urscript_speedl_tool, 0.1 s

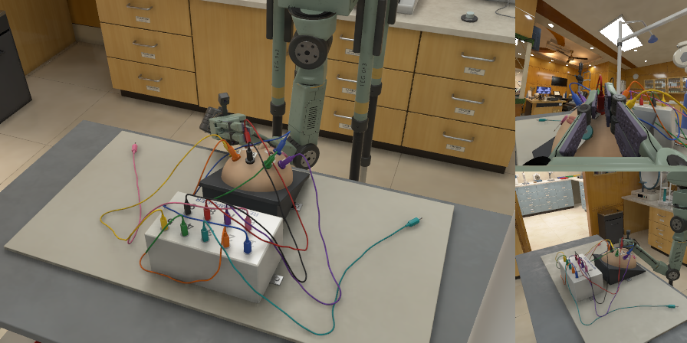R -43 749 1102, 36 -43 -83, -93 -5 -38, 11. Base. Camera 896, -1 62 79, 100 2 0

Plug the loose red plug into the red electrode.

speedl(in_tool([-0.006, -0.001, 0.001, 0.00, 0.00, 0.00]), a=5)
rq_move(255)
set_base([0.000, 0.000, 0.00])
